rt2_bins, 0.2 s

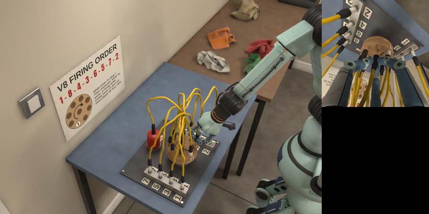R 390 254 998, 41 7 -91, -7 100 5, 10, tips 0 -13 146, 12 7 146, -9 7 145. Base. Camera 118 1008 1904, 37 -63 -69, -86 -51 1

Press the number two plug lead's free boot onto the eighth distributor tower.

0 126 126 124 128 131 128 255 128 128 128 128 128 128 128 128 128 128 128 128
